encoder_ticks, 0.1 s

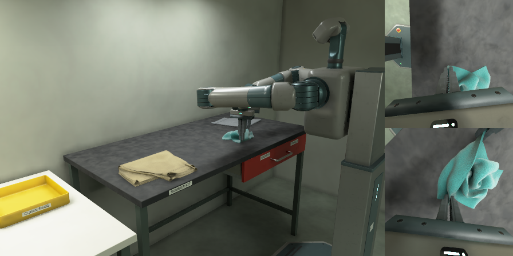R joints 93 33 -104 102 -93 73 -64, 612 -136 891, 5 5 -100, 72 69 7, 6. L joints 85 22 -94 109 84 -86 14, 527 31 897, 0 0 -100, 96 27 0, 3. Torso joints 704. Base. Camera -485 1417 1432, 69 -67 -27, -70 -71 -2
3101,2418,863,3210,995,2882,1318,6,3021,2293,979,3294,3004,1068,2210,3,704,0,0,2048

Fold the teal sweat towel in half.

3130,2407,875,3205,1034,2926,1349,7,3048,2301,999,3301,3033,1050,2196,0,704,0,0,2048
